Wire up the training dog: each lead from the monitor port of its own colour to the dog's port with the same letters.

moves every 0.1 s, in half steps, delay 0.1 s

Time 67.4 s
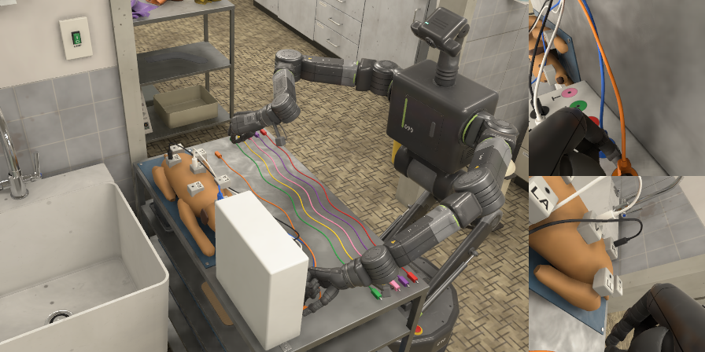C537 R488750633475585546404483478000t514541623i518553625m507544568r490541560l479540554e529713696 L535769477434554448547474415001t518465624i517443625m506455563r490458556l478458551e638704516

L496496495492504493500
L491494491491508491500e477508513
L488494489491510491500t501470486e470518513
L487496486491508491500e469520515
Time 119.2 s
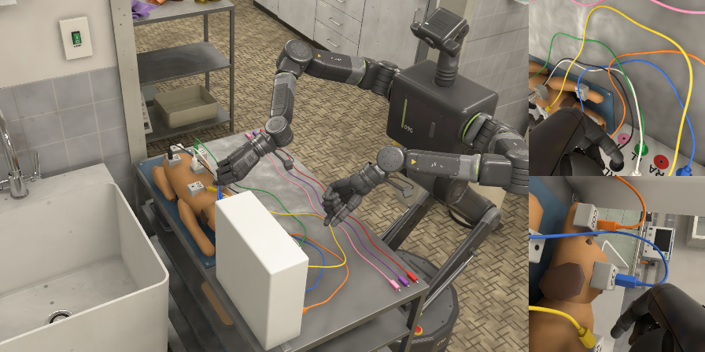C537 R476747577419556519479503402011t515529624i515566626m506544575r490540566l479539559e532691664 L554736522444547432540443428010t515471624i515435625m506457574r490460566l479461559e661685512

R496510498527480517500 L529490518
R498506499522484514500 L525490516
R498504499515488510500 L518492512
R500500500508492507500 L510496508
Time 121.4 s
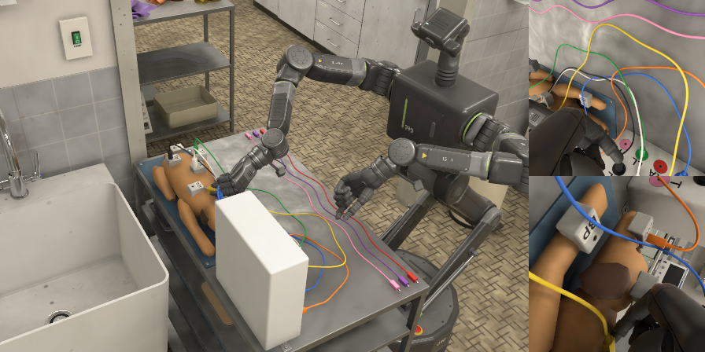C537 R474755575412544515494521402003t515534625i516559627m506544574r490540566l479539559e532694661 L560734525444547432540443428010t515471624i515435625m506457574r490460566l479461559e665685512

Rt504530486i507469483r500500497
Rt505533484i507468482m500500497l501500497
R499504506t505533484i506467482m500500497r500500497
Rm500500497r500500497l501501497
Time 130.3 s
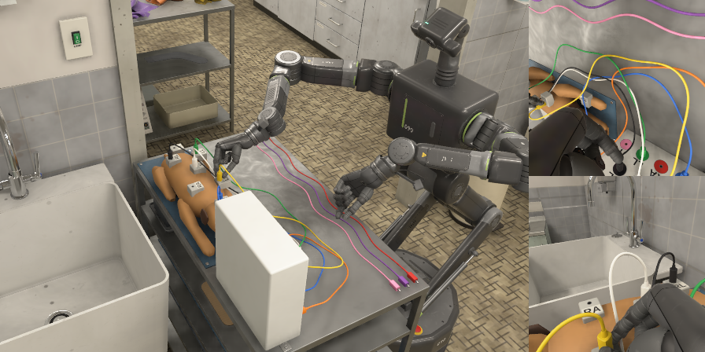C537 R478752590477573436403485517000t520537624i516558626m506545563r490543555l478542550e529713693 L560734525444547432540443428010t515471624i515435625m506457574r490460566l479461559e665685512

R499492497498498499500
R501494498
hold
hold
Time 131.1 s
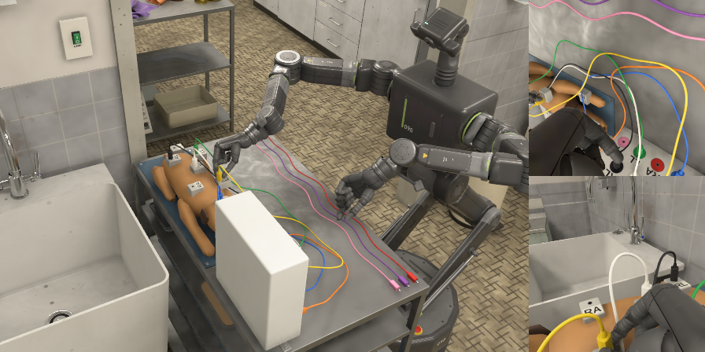C537 R477751590479573436402486517002t519535624i516558626m506545563r490543555l478542550e529713694 L562735524448546428546444431010t515471624i515435625m506457574r490460566l479461559e666686511

R504494502t500499500i500502500 L529520493503476511500e511510497
R503492504t500499500i500502500 L530520491503474511500
R506486510t499496499i499505499m500500501r500499501l500500501 L530520491500474512500
R508478518t498491500i499509499m500499505r500498504l500499503 L527520492500474512500
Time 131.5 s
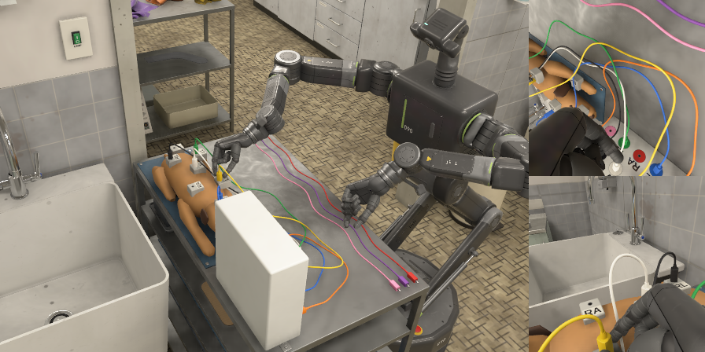C537 R478750590479573435402486517005t519533624i515561626m506545563r490543556l478542551e529713694 L568740522458544420561449440010t515471624i515435625m506457574r490460566l479461559e668689510

R510468528507500499500t497493500i499507499m500498507l501497504 L527520492503474511500
R513460534515498501500i500503500m500499504r500498506l500499504 L527518492503474511500
R515456547526494503500t498499500m500500502r500500504l500499502 L528520490501476510500
R517460557533492502500m500500502r500500503l500500502 L528520490501476510500
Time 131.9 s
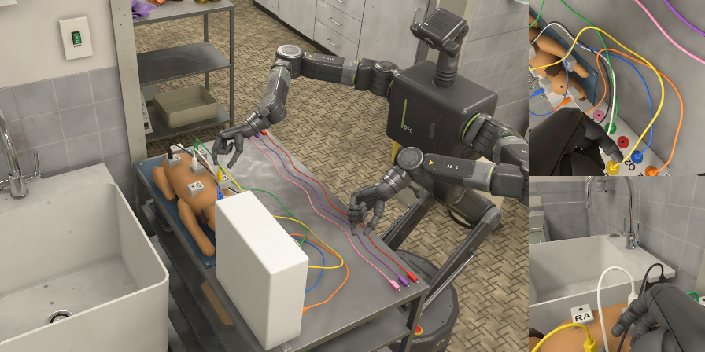C537 R480743598479579443402484514015t516526624i515568626m506544569r490541562l478540555e530708700 L574744520469542415575455451010t515471624i515435625m506457574r490460566l479461559e669693509

R515466568538492502500r500500502 L528520490501474510500
R518474576538494501500t499502501i500497500m500500505r500499504l501500504 L527520492501474510500
R518482580538494501500t500504500i501494499r500499503 L527520492503476511500
R518484583538492502500t501514496i502484495m500500501r500500499l501500501 L528520490503474511500
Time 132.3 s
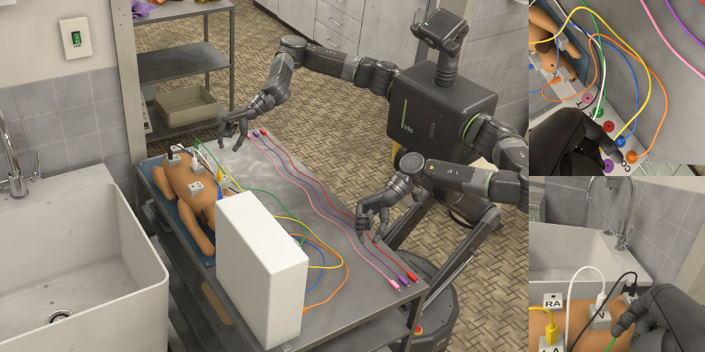C537 R483739613480591464402481504012t515528625i515565626m506544573r490540566l479539559e533703708 L579749518482542411585462465010t515471624i515435625m506457574r490460566l479461559e669697508

R518490583539492503500t500503499i500496499m500500501r500500501l500500501 L528520490501474510500
R517498582539492503500t499498501i499504501r500500501e518490537 L527520492501474510500e487512500
R518508580540494501500e518492537 L526520489500476512500e491512500
R519514579538494502500e519496536 L526520489500476512500
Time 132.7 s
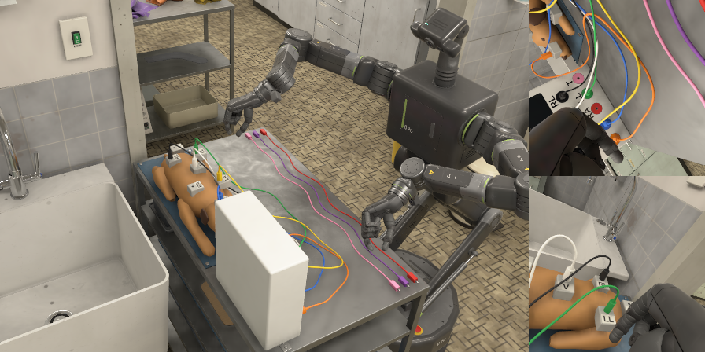C537 R486738631480597489402479493008t515530624i515563625m507544574r490540566l478539559e538701716 L585753516495542409593469481010t515471624i515435625m506457574r490460566l479461559e668700508

R517524578538494502500 L529520489503474511500
R516528575538492502500 L528518490503474511500
R516532575538492502500 L528518490501474510500
R519536574538492502500 L528520490501474510500
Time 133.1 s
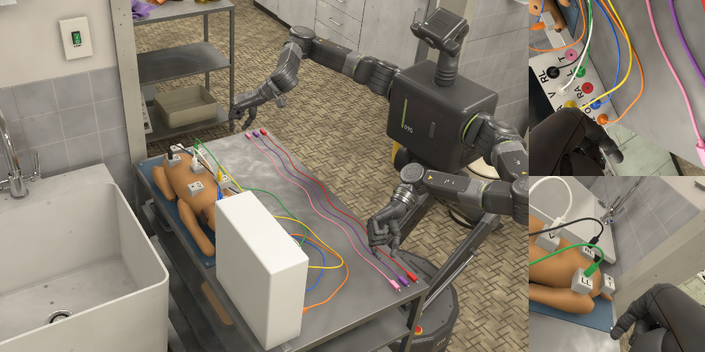C537 R490744648478597514403481483010t515529625i515564625m507544574r490540566l478539560e541703723 L591757513508544411597477498010t515471624i515435625m506457574r490460566l479461559e667704507

R517538573538494502500 L526520489501476510500
R517536573538494502500 L525520488501476510500
R517536573538494502500 L522520489503474511500
R519538574540492501500 L516522491503474511500
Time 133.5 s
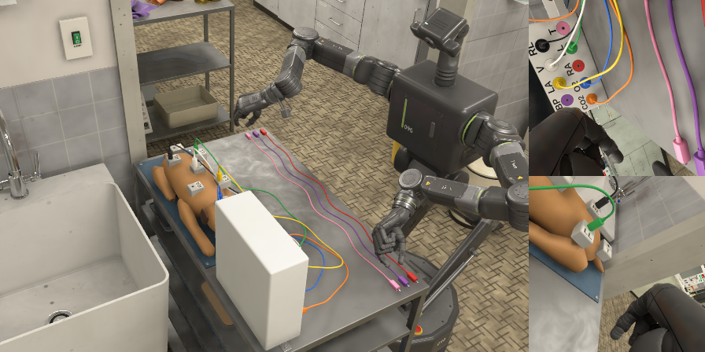C537 R493752664476589537405485474010t515529625i515564625m507544574r490540566l478539560e546707730 L596762511521546414598484515010t515471624i515435625m506457574r490460566l479461559e665708507

R517540573540492501500 L510524494501474510500e474514502
R516540575538494502500 L506524497501476510500
R514542569538494502500 L502520496501476510500
R516546563538492502500 L499522497503474511500
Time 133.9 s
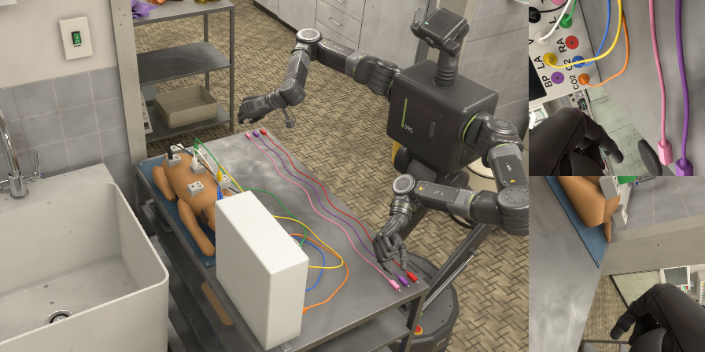C537 R496760680472576559406492466010t515529625i515564625m507544574r490540566l478539560e550711736 L598767511532549419594490531010t515471624i515435625m506457574r490460566l479461559e660712508

R510550540539492503500 L497520496502474513500
R505554516537492504500 L499520497501476510500
R501544498530494503500 L499516497502480508500
R500532496522496501500 L499512497501486507500
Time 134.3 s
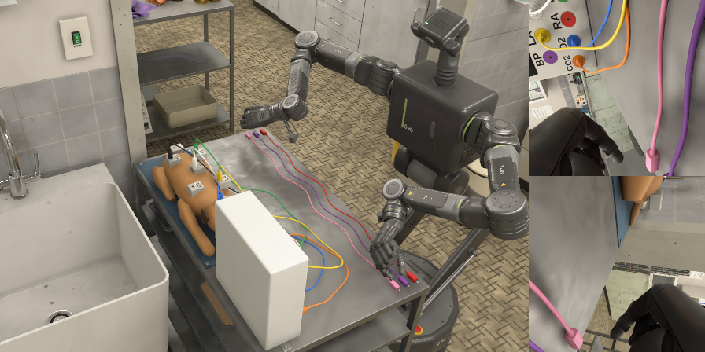C537 R496770686467559574409500460010t515529625i515564625m507544574r490540566l478539560e547712732 L598771510542553426588496547010t515471624i515435625m506457574r490460566l479461559e655716509

R502516496 L501506498500492504500
R503504499504500500500
hold
hold
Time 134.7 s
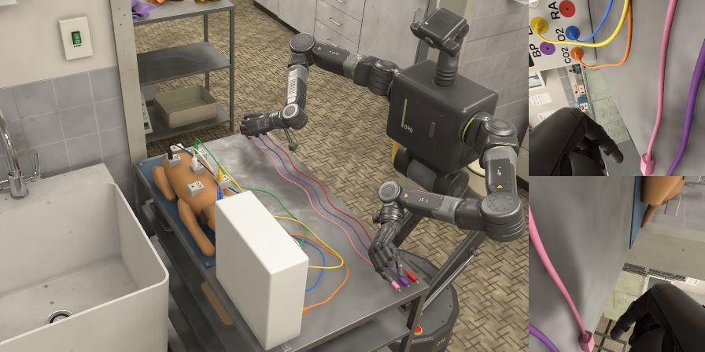C537 R496772685467554577409502459010t515529625i515564625m507544574r490540566l478539560e545713730 L598772510543554428586498550010t515471624i515435625m506457574r490460566l479461559e654717509

hold
hold
hold
L501500498
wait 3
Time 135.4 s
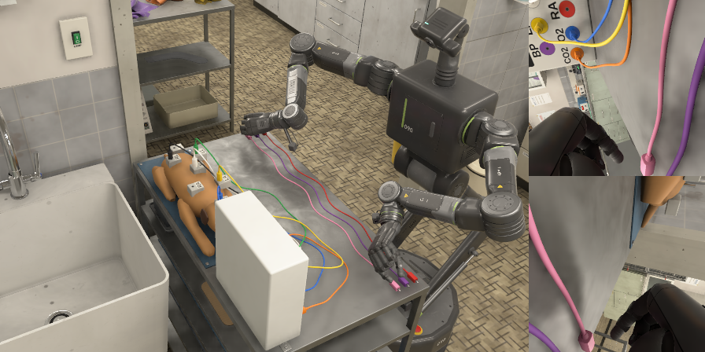C537 R496772685467554577409502459010t515529625i515564625m507544574r490540566l478539560e545713730 L598772510543554428587498550010t515471624i515435625m506457574r490460566l479461559e654717509

R501504498 L501504498
R501510498 L501512498
R499518497 L501520498502500501500
R501522498e491498488 L501524498
R501522498 L499522497e492506502
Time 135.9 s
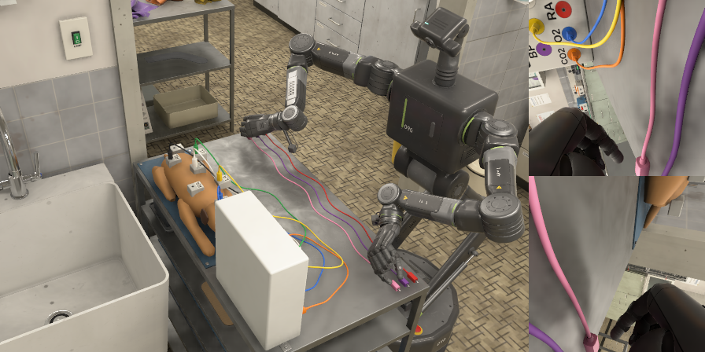C537 R496775685467554577409502459010t515529625i515564625m507544574r490540566l478539560e544713728 L597775510543555428587498550010t515471624i515435625m506457574r490460566l479461559e654719509

R501516498t500504500i500498500 L501520498t500497500i500503500
R501512498t500506500i500496500 L501512498t500495500i500505500
R501506498t500506500i500496500 L501508498i500505500
Rt500506500i500496500 Lt500496500i501506500
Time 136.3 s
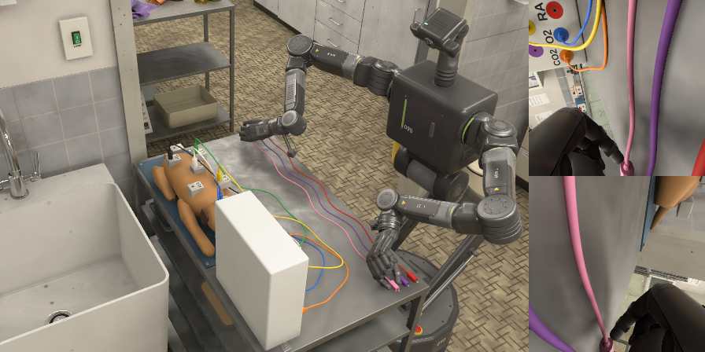C537 R496779685467554577409502459005t515533625i515562625m507544574r490540566l478539560e543713726 L597779509543555428587498550005t515468624i515439626m506457574r490460566l479461559e653720510

Rt500501499 Lt500498500i501506500
Rt502512496i502488496m500500499r500500499l501500499 Lt501495498i501506498
Rt503524490i504477490m500500497r500500497l501500497 Lt502482493i503517492m500500498r500500498l500500498
Rt504533484i506469484 Lt504470487i505527486m501500497r500500497
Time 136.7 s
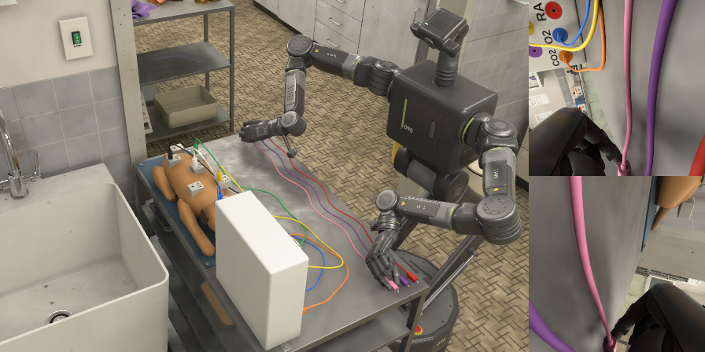C537 R496779685467554577409502459001t515535624i516559625m507544574r490540566l479539559e543713726 L597779509543555428587498550002t515467624i516442626m506457574r490460566l479461559e653720510

Rm500500497r500500497 Lt504467485i506530484l501500497
Rm500500497r500500497l501500498 Lm500500497r500500497
Rm500500497l501501498 Lm500500497r500500497l501500498
Rt505531485m500500497r500500497l501501498 Lm500500497l500500498
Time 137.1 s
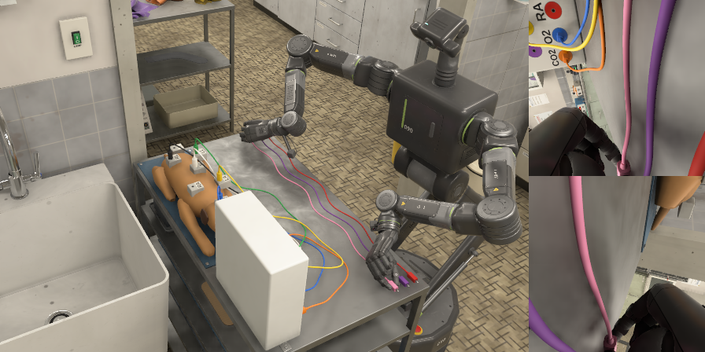C537 R496779685467554577409502459000t515537624i516559625m507544570r490540562l479539556e543713726 L597780509543555428587498550000t515465624i516443625m506456570r491460562l480461556e653720510

R502492501m500500497r500500497l500500498 L502492501t505469485m500500497r499500497l500500498
R502482501 L502480501
R503464499496502500500m500500497r500501497l500500498 L499462502500502500500m500500497r500499497l500499498
R501448498489504499500 L496446503499510497500
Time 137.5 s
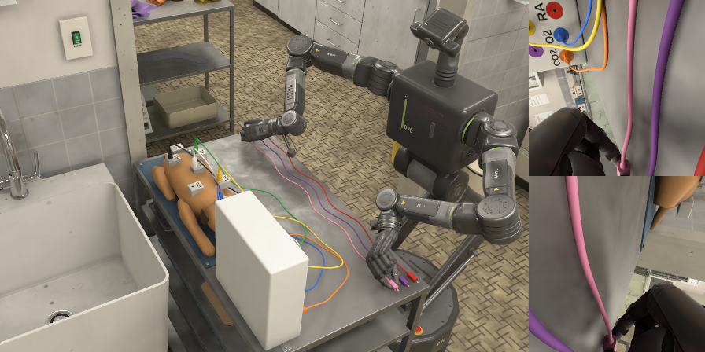C537 R496777685467555577409502459000t515537624i516559625m507544567r490540559l479540553e544713728 L597777510543555428587498550000t515464624i516442625m506456567r490460559l479461554e653719509

R491436495479506497500m500500497l500501498 L480442512498520495500m500500497r500499498l500499498
R474432488471510495500 L455452523498528492500e478466506
R459432480464512494500m500501498r499501499l500501499 L432466533499532490500e457470513
R447438471463512493500 L419474535497534489500m500499498r500499499l500499499
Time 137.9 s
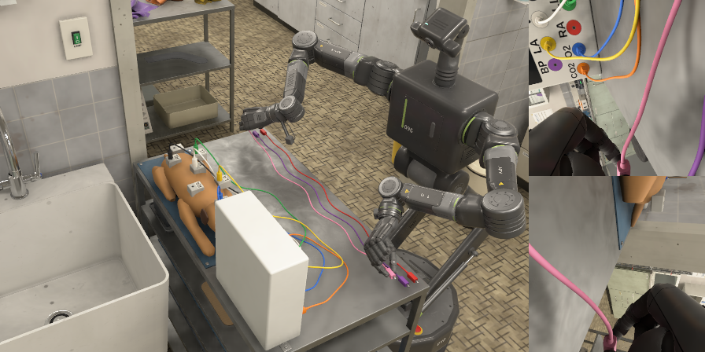C537 R492765683472567569407498464000t515537624i516559625m507544564r490541557l478541551e547710732 L590767513534552422593494536000t515464624i516442625m507456564r490459557l479459552e650712510

R442440468462512495500 L418480537497536489500
R441438466463512496500r500502499 L417478539499536490500
R443438467463512496500 L418478537499536490500r499499499e457478520
R445440468462512495500 L418478537499536490500e459476521
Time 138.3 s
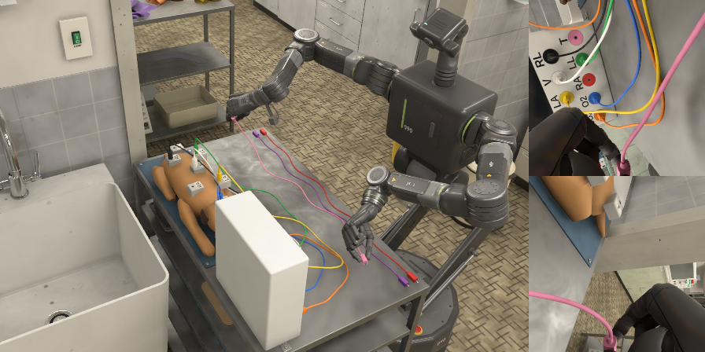C537 R481754676481584551404494474000t515537624i516559625m507545563r490542556l478541551e545707730 L572763520518549414598487513001t515464624i516442625m507455562r490458556l478458551e640709514

R444440469462512495500 L421480536499536490500e464478519
R444442469463512496500 L421480536498536492500e467482518
R442442468463512496500 L419478535498536492500
R439448466462512495500 L419476535499536490500
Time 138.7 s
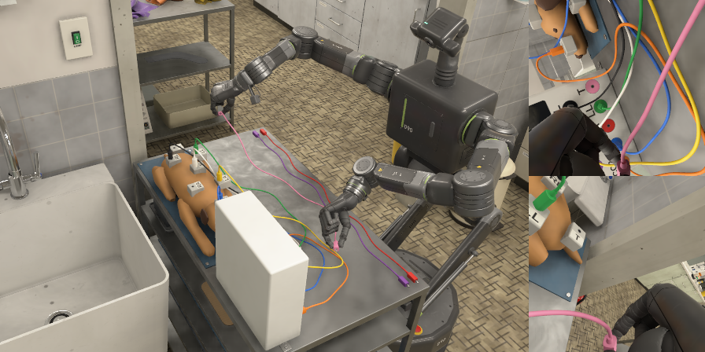C537 R469743669488595528402492484000t515537624i516559625m507545563r490543556l478541551e542703724 L554759528499546411597480488001t515464624i516442625m507455562r490458556l478458551e633705518

R435458464462512495500 L419478535499536490500
R432472463462514495500 L419480535499536490500
R430484462463514496500 L421486528499536490500e469488524
R428496461463512496500 L423494515498536492500e475488521
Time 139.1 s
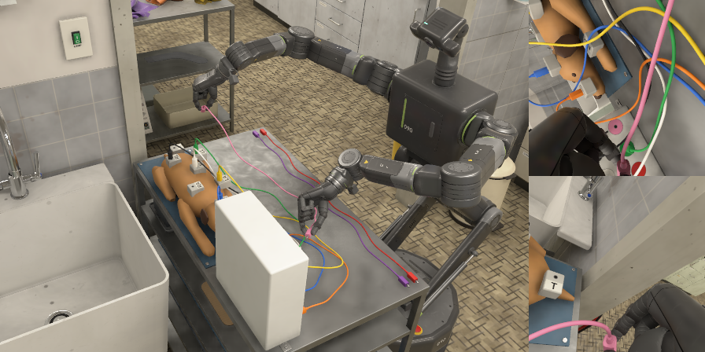C537 R455736660494600502400494495000t515537624i516559625m507545563r490543556l478541551e537701715 L536755535481546413590472465001t515464624i516442625m507455562r490458556l478458551e626702524

R433506461463512496500 L432508499498536492500e484502512
R440514460463512496500 L443522483499536490500e493508505
R450524461463512496500 L457532470499536490500
R466536463462512495500 L467536461499536490500
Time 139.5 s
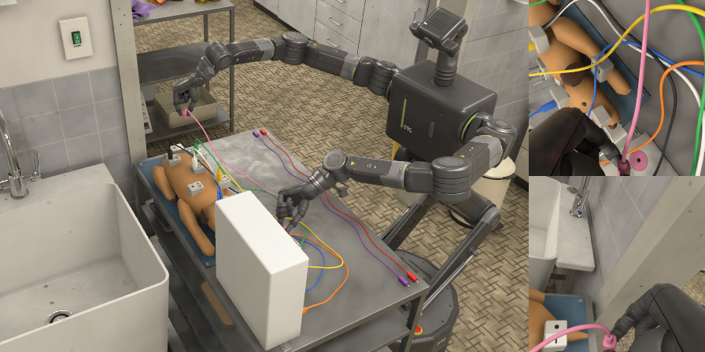C537 R441738651497597477400498505000t515537624i516559625m507545563r490543556l478541551e532703704 L521758535463547420576465445001t515464624i516442625m507455562r490458556l478458551e623703525

R483544468462514495500 L474540461499536490500
R495546472463514496500t506531485 L475538461499536490500
R501540478468512496500 L478534465498534492500
R502532483474508497500 L481524472498526495500
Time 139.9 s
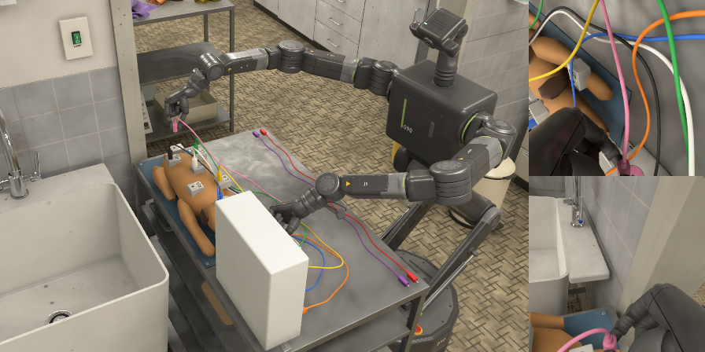C537 R437747644497588453401504514000t515537624i516559625m507545563r490543556l478541551e532709704 L515766527448549430557460429001t515464624i516442625m507455562r490458556l478458551e623705525

R502518488483506498500 L490514481498516495500
R504508493492502498500 L498504492499508497500
hold
Lt504469485i506532483r500499500
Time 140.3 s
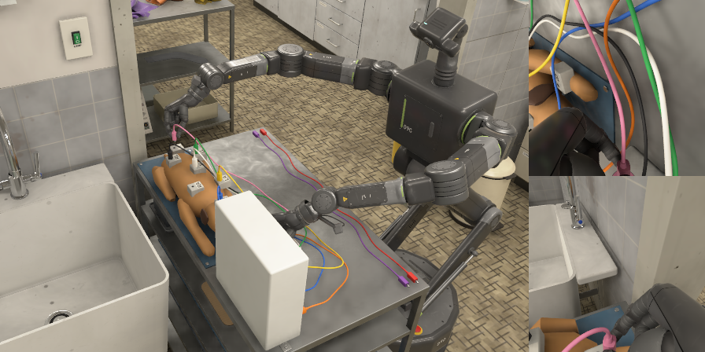C537 R437751641497583444402508517000t516537624i516559625m507545563r490543556l478541551e532711704 L512769524442550436549458423001t515464624i516442625m507455562r490458556l478458551e622705526

hold
hold
hold
R504496500
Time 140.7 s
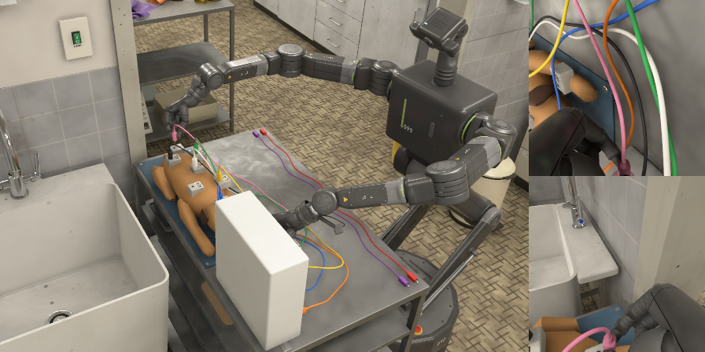C537 R437751642497583444402508516000t516537624i516559625m507545563r490543556l478541551e532711704 L512769524442550436549458423001t515464624i517442625m507455562r490457556l478458551e622705526

hold
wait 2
R503498495 L499498497499500502500
R502500488499500502500 L496498495
R502502480 L494498494498500504500
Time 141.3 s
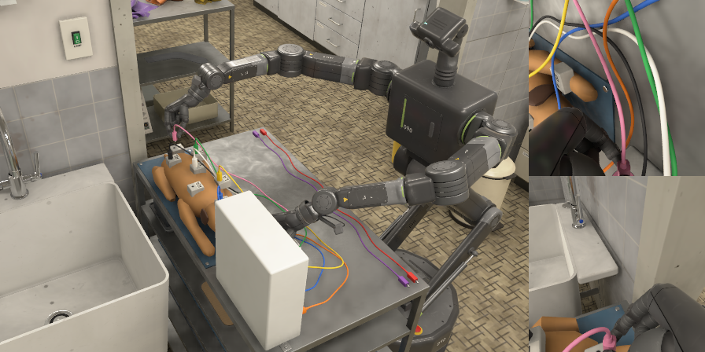C537 R437751641497583444402507516000t516537624i516559625m507545563r490543556l478541551e531711704 L512769524442549435549458424001t515464624i517442625m507455562r490457556l478458551e622706526

R503504479501500503500 L494498494
R501506485 L492498493
R503510490 L492496493
R504510497 L495496493501504498500
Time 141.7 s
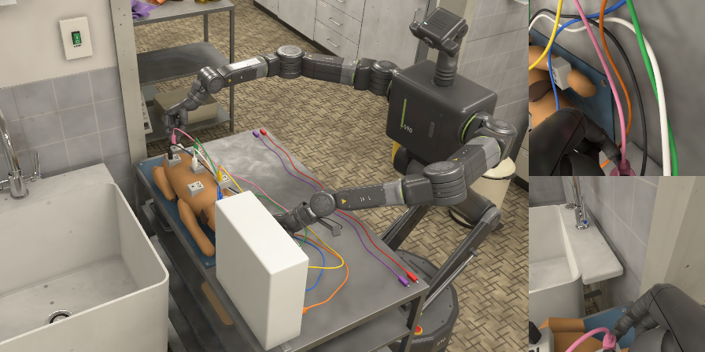C537 R436753638496583444402506516000t516537624i516559625m507545563r490543556l478541551e531712702 L509769523441548435549458424001t514464623i517442625m507455562r490457556l478458551e620707527

R504510500501502503500 L497496494502510496500e495504504
R504508500501502507500t505530486i506469484e502498508
R507508499502500513500e505496516 L500496496
hold
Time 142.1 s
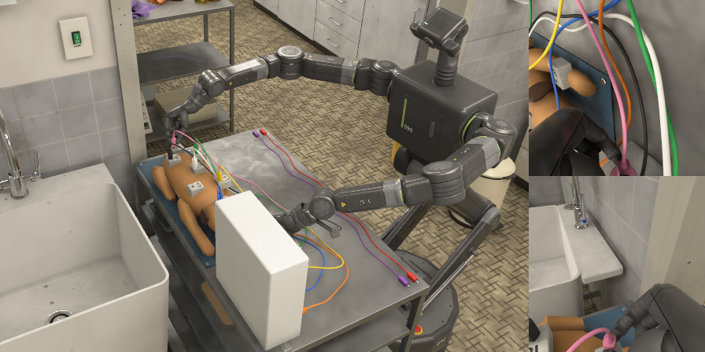C537 R437755638493583445402503517000t516537624i516559625m507545563r490543556l478541551e531712704 L509769522439550438545458421001t515464624i517442625m507455562r490457556l478458551e620707528

R505504498
hold
hold
hold
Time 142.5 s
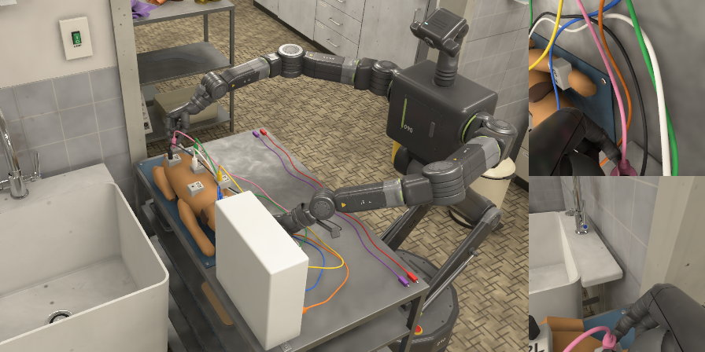C537 R437755638490583445401499517000t517537624i516559625m507545563r490543556l478541551e532712704 L509769522439550438545458421001t515464624i517442625m507455562r490457556l478458551e620707528

R501504498500500496500 L497498496499498502500
R501508498500500491500 L495498497499494502500
R502516496503500495500 L491498495
R505526496507500499500 L489498492500498500500
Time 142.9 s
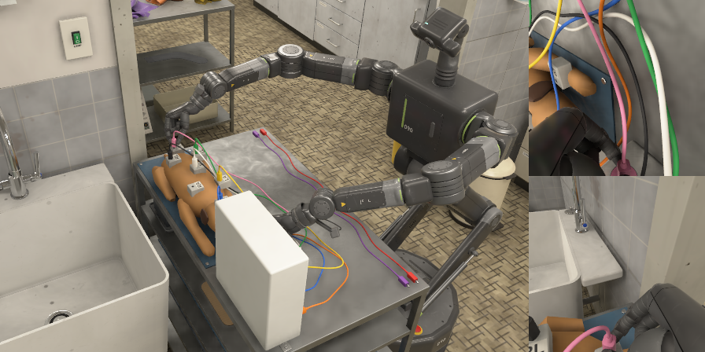C537 R437755638492583445402502517000t517537624i516559625m507545563r490543556l478541551e531712703 L509769523441550437547458423001t515464624i517442625m507455562r490457556l478458551e619707529

R505534496508498502500t502530486 L486498488501502498500
R506536494510498503500 L487498486500504500500
R507538492513500500500t500531485i506470485 L489500487497506505500
R506530489516500500500 L491500488495508509500
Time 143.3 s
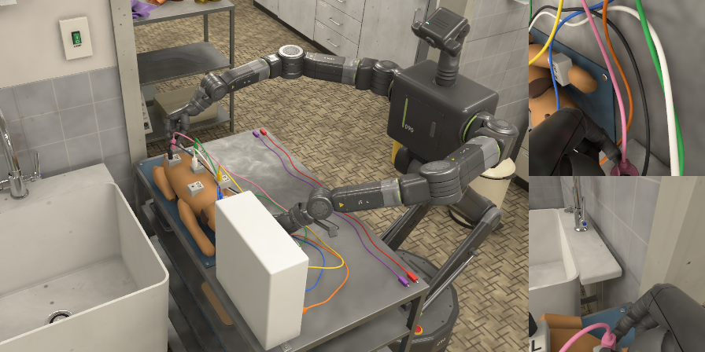C537 R437757638489585448401498517000t520537624i516559625m507545563r490543556l478541551e531712702 L507769522440550438546458422000t516464624i517442625m507455562r490457556l478458551e619709529

R507532492509498505500 L490498485499508502500
R507532495498498508500 L489496487505506491500
R504532497488498500500 L488494489507496488500
R500532500487500491500 L484494491505486491500
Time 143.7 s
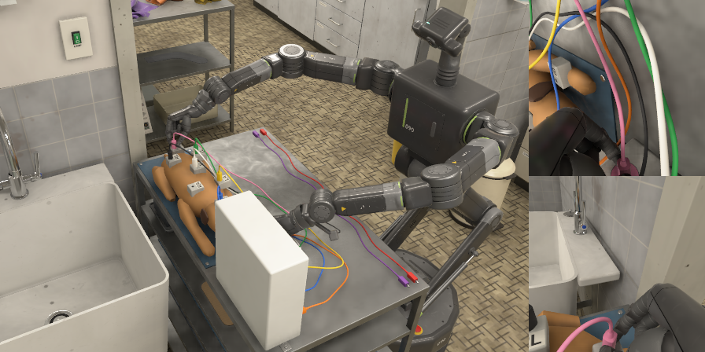C537 R437758638484584449402492517000t520539623i516561625m507545563r490543556l478541551e532713705 L507769522438552441541458419000t516464623i517442625m507455562r490457556l478458551e618711529

R497530496499500486500 L487498491498486504500
R498528495510500485500 L489500492493494512500
R499524493 L493500492494502511500e502488496
R501522494 L495498493
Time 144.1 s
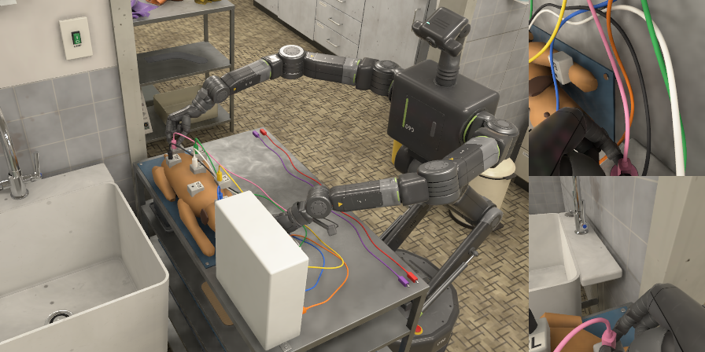C537 R437758638489584447401498517000t520539623i516560625m507545563r490543556l478541551e531713703 L507769522441551437547458423000t516464623i517442625m507455562r490457556l478458551e618708530

R500514496501500494500 L497498496
R499502497499500490500 L501498498499496502500
R497492496497498489500 L506500501
R499486497496498491500 L509498505
